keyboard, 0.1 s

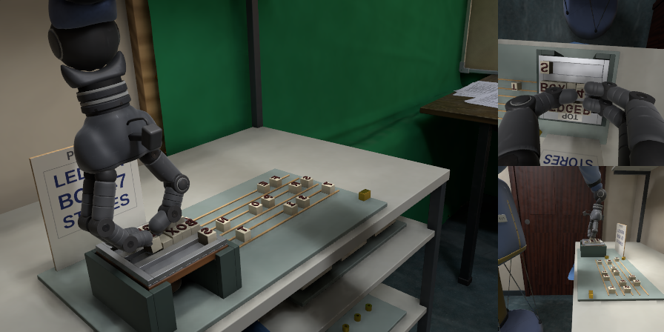R -149 313 554, 17 98 -7, -69 7 -72, 9, tips 0 -17 159, 15 14 160, -15 14 161. Base. Camera 421, -2 37 93, 100 5 0

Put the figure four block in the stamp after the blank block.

> d1 f1 s1 i2 j2 x9
